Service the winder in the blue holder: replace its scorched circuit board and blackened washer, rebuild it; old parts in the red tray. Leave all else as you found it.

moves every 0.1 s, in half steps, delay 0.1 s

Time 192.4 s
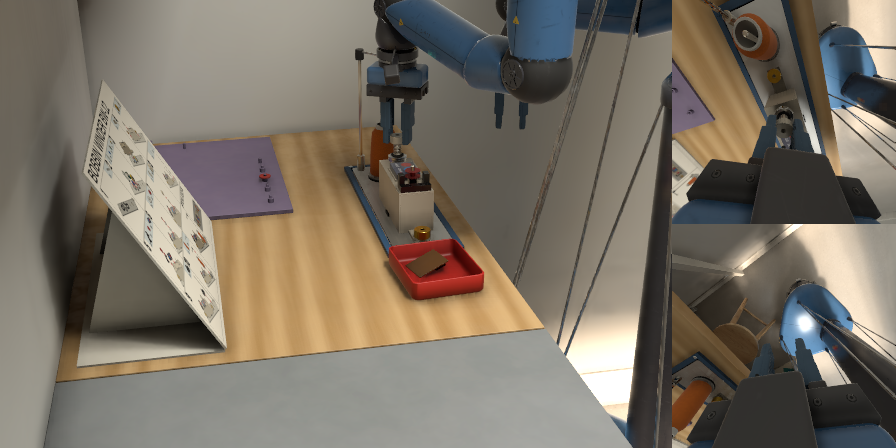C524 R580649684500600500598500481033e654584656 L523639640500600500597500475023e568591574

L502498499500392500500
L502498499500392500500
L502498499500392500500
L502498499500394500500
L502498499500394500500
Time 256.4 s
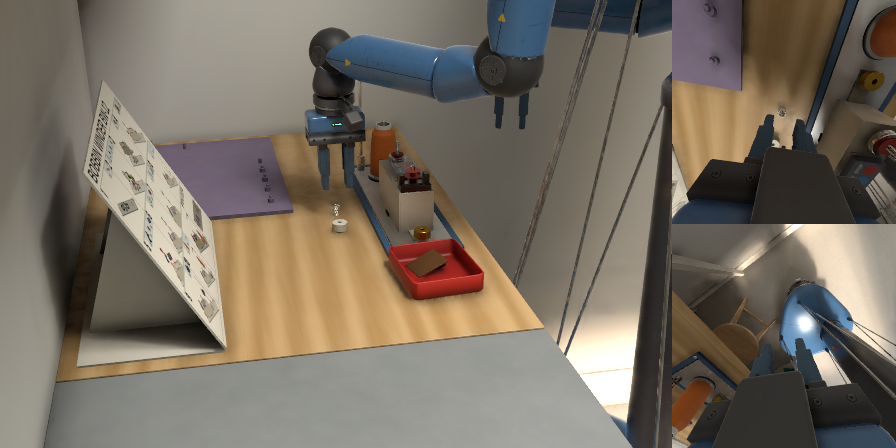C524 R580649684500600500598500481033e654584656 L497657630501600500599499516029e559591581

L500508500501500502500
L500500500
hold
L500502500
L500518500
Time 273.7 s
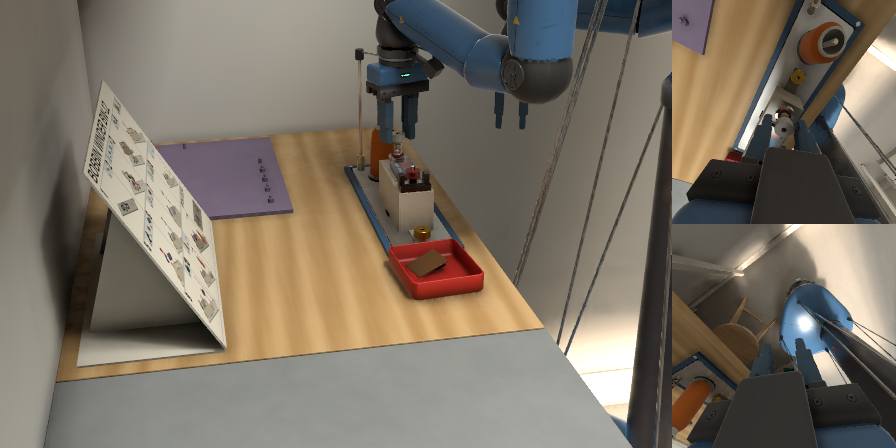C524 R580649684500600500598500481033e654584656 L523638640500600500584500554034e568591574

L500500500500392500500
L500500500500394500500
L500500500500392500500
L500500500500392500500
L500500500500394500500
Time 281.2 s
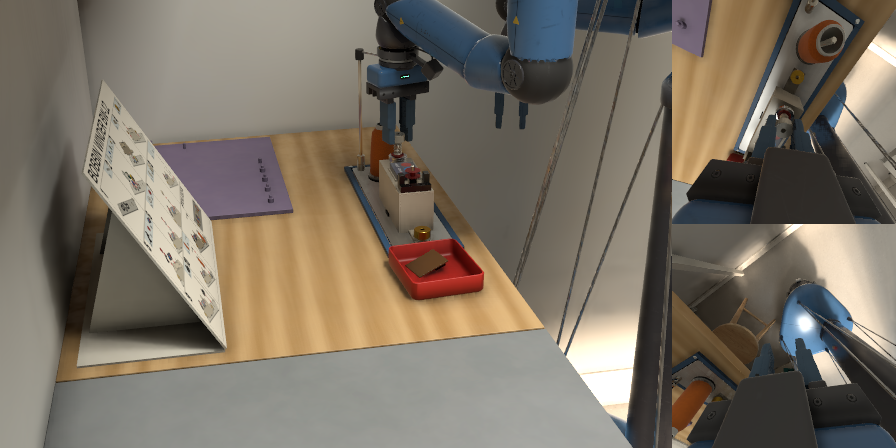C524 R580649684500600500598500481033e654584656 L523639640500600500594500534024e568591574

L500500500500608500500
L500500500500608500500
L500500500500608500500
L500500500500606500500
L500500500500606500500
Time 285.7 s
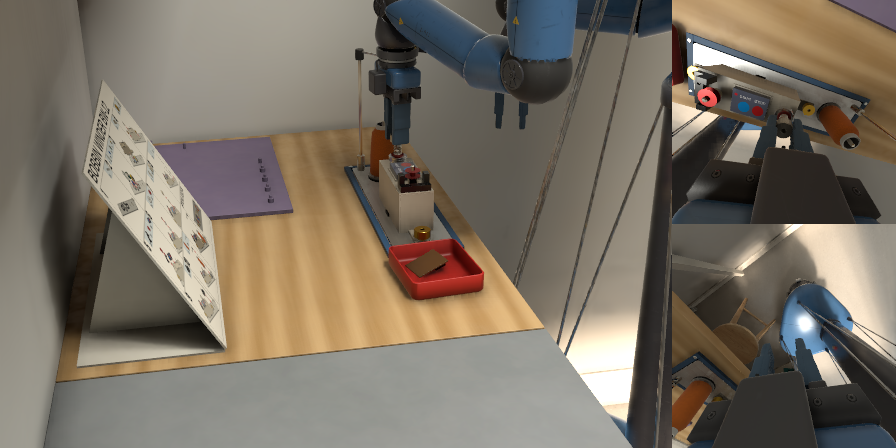C524 R580649684500600500598500481033e654584656 L523639640500600500479500598022e568591574

L502500499500608500500
L502500499500608500500
L502500499500606500500
L502500499500606500500
L502500499500608500500
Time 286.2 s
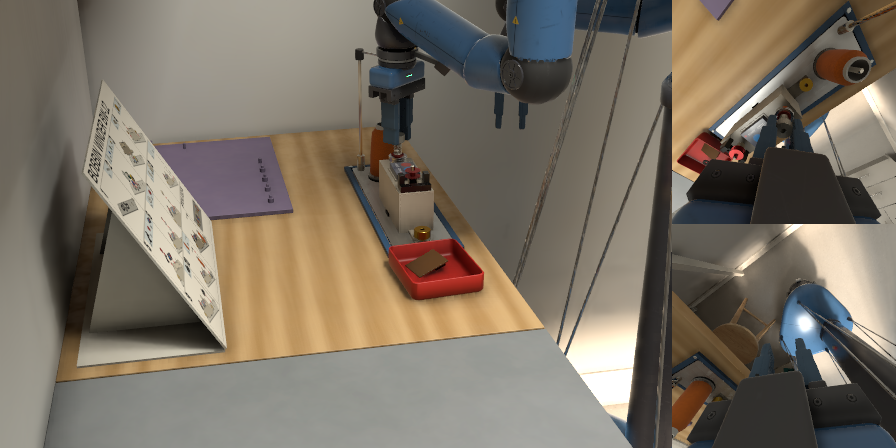C524 R580649684500600500598500481033e654584656 L523639640500600500573500568022e568591574

L501500497500608500500
L501500497500608500500
L501500497500606500500
L499500498500606500500
L499500498500608500500
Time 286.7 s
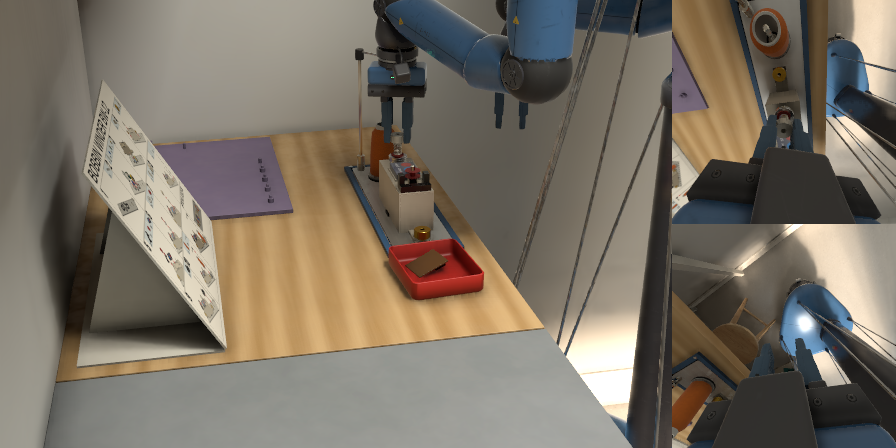C524 R580649684500600500598500481033e654584656 L523639640500600500596500473022e568591574

L499500498500608500500
L499500498501608502500
L499500498501608502500
L499500498500606500500
L499500498500606500500
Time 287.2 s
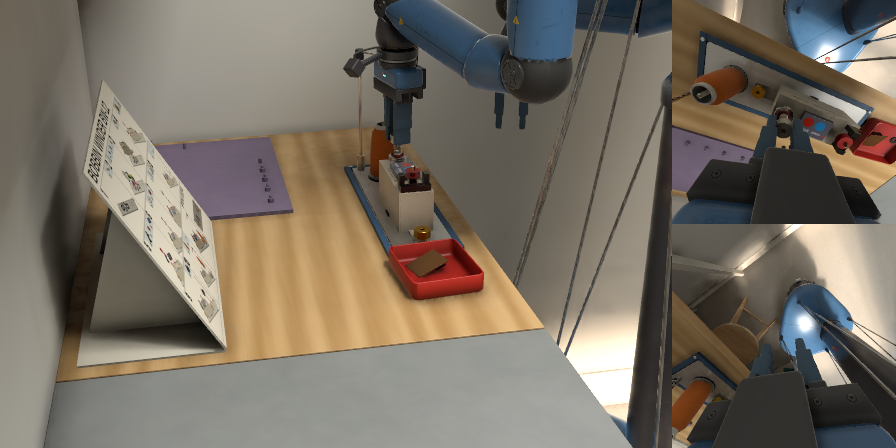C524 R580649684500600500598500481033e654584656 L524639640500600500527500404022e568591574

L499500498500600500500
L499500498500562500500
L497500499502522499500
hold
hold
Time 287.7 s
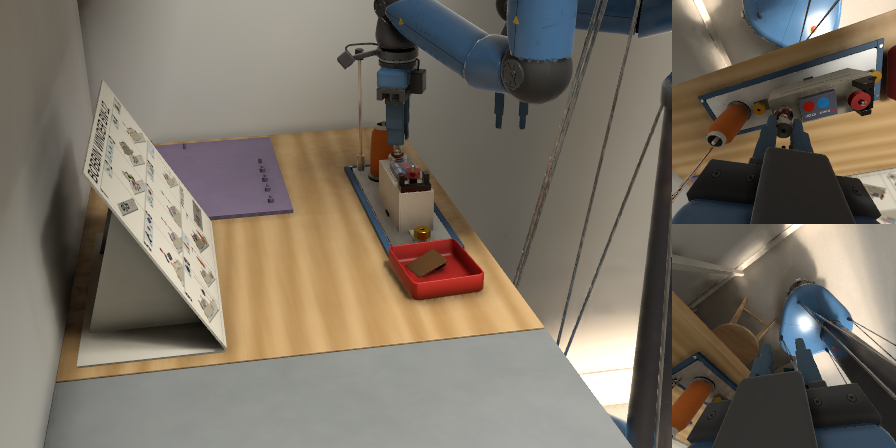C524 R580649684500600500598500481033e654584656 L523639640500600500469500405022e568591574

L498500501500502500512
L498500501500498500500
L498500501502460499500
L498500501500416500500
L497500499500394500500
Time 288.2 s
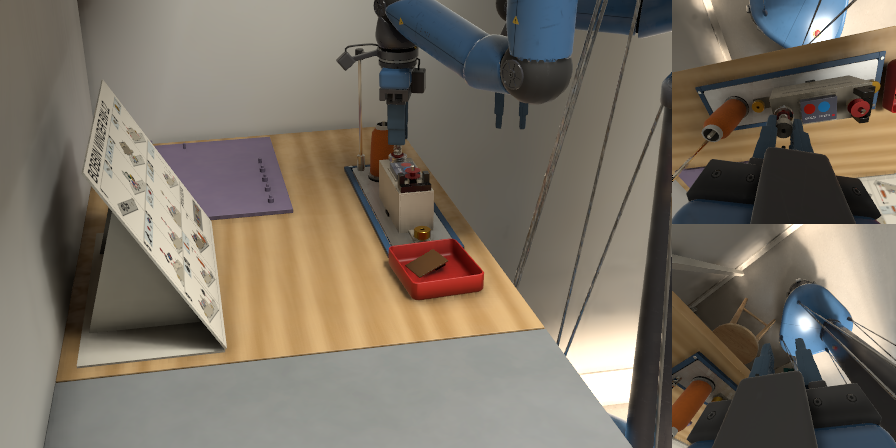C524 R580649684500600500598500481033e654584656 L523639640500600500489500401029e567591574

L500500500500392500500
L500500500500392500500
L500498500501394502500
L500498500501394502500
L502500499500392500500
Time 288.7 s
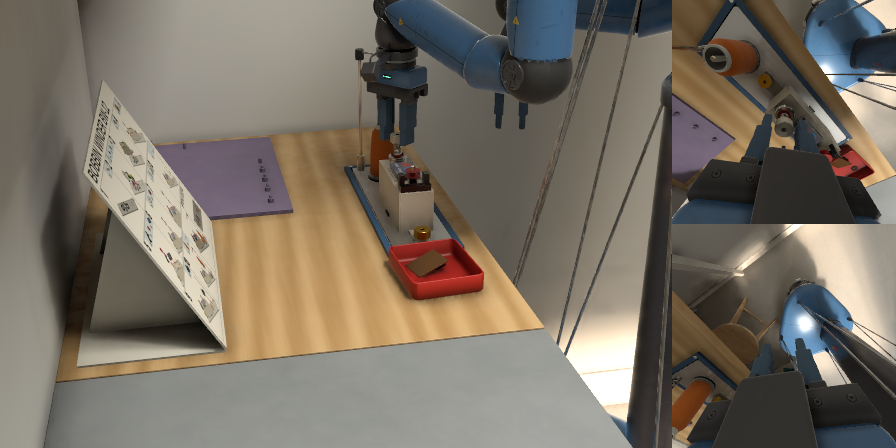C524 R580649684500600500598500481033e654584656 L523639640500600500579500439034e568591574

L502500499500392500500
L500500500500394500500
L500500500502392499500
L500500500502392499500
L500500500500392500500
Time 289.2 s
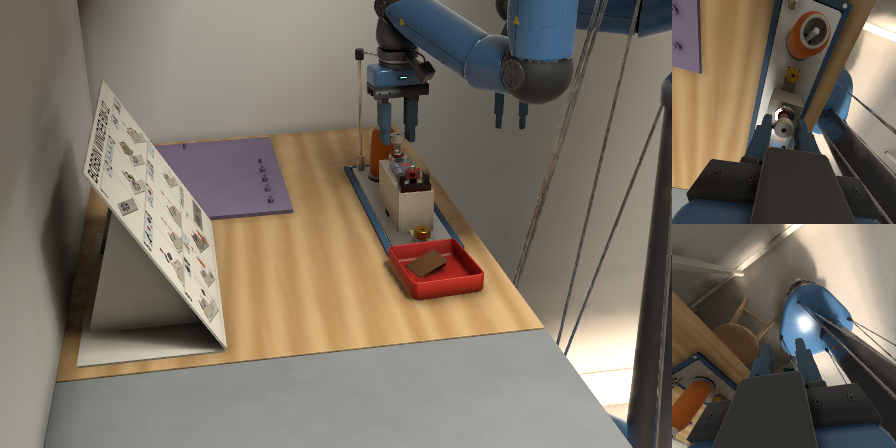C524 R580649684500600500598500481033e654584656 L523639640500600501593500536034e568591574

L500500500500394500500
L500500500500394500500
L500498500500392500500
L500498500500392500500
L500500500500394500500
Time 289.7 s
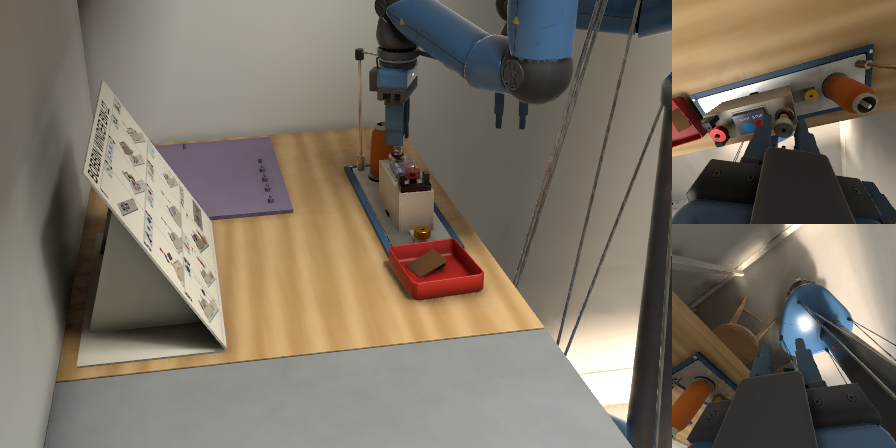C524 R580649684500600500598500481033e654584656 L523639640499600500518500598034e568591574

L500500500500394500500
L500500500502392499500
L500500500502392499500
L500500500500400500466
L500498500500434500500
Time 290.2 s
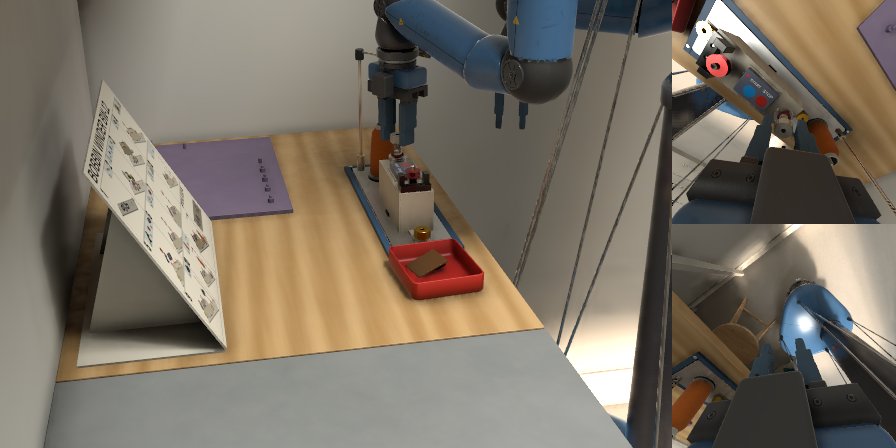C524 R580649684500600500598500481033e654584656 L523639640500600500426500567034e568591574

L500498500500480500500
L500500500500538500500
L500500500500584500500
L500500500500604500500
L500500500500608500500
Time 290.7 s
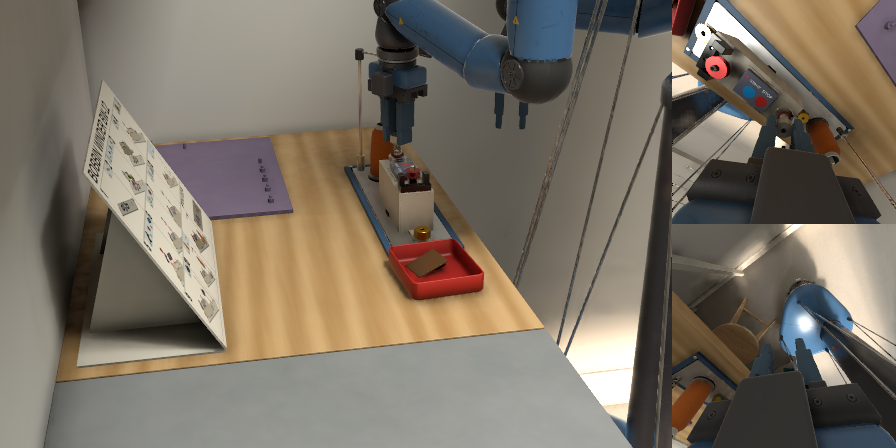C524 R580649684500600500598500481033e654584656 L523639640500600500443500582024e568591574

L500500500500606500500
L500500500500606500500
L500500500500608500500
L500500500500608500500
L500500500500608500500
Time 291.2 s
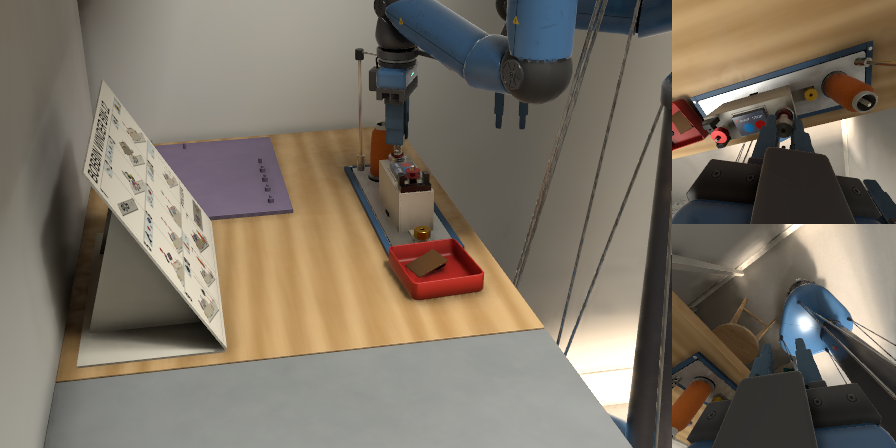C524 R580649684500600500598500481033e654584656 L523639640500600500540500592024e568591574

L500500500500606500500
L500500500500608500500
L500500500500608500500
L500500500500606500500
L499500498500608500500
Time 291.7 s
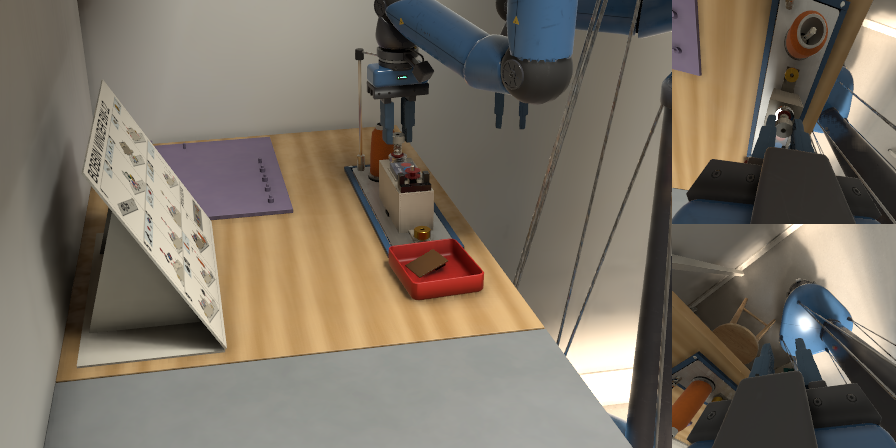C524 R580649684500600500598500481033e654584656 L523639640500600500599500514024e568591574

L499500498500608500500
L499500498500606500500
L499500498500606500500
L499500498500608500500
L499500498500608500500
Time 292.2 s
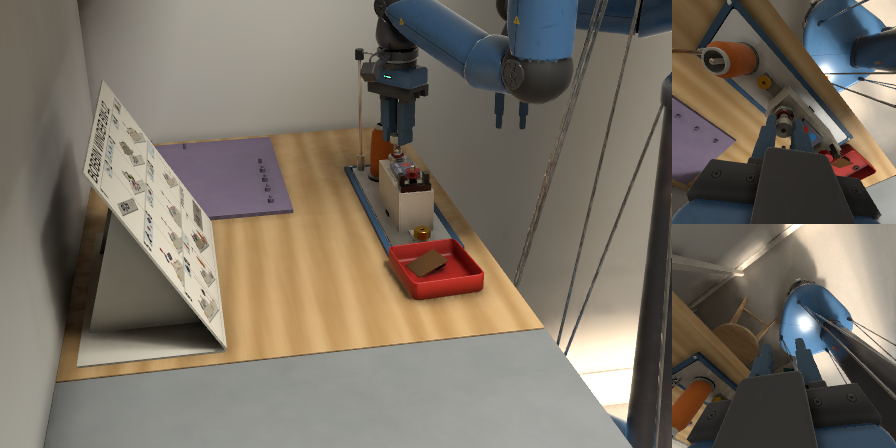C524 R580649684500600500598500481033e654584656 L523639640500600500564500423024e568591574

L499500498500608500500
L499500498500608500500
L499500498500600500500
L500500500500562500500
hold
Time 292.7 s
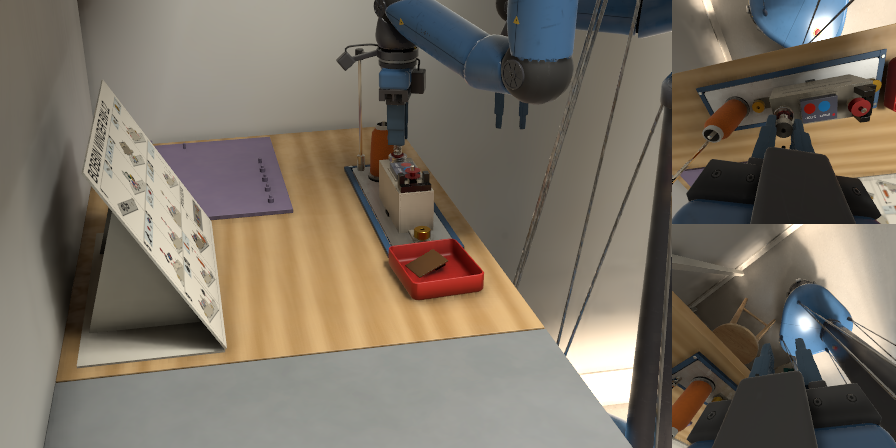C524 R580649684500600500598500481033e654584656 L523639640500600500473500404024e568591574

hold
hold
L499500498500504500510
L499500498500500500500
L500500500500460500500
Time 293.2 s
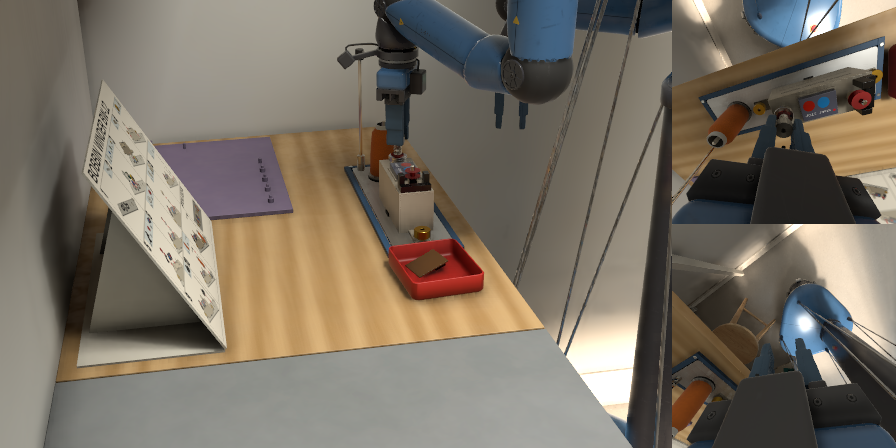C524 R580649684500600500598500481033e654584656 L523639640500600500468500405024e568591574

L500500500500416500500
L500500500500396500500
L500500500500392500500
L500500500500392500500
L500500500500394500500
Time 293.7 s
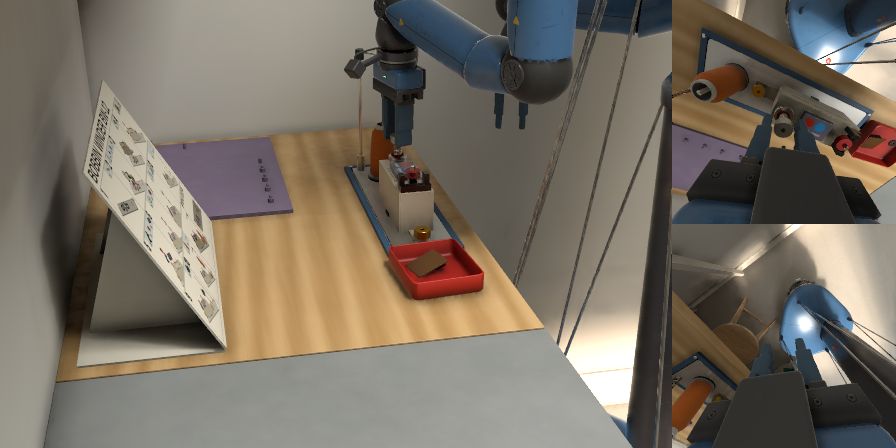C524 R580649684500600500598500481033e654584656 L523639640500600500549500413034e568591574

L500500500500394500500
L500500500500392500500
L500500500500392500500
L500500500500394500500
L500498500500394500500
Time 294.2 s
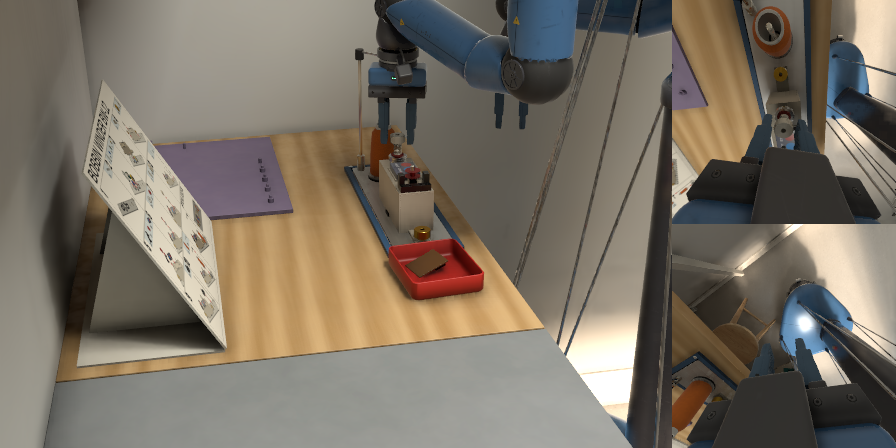C524 R580649684500600500598500481033e654584656 L523639640499600500600501496034e568591574

L500498500500392500500
L500500500502392499500
L500500500502392499500
L499500498500392500500
L500500500500392500500
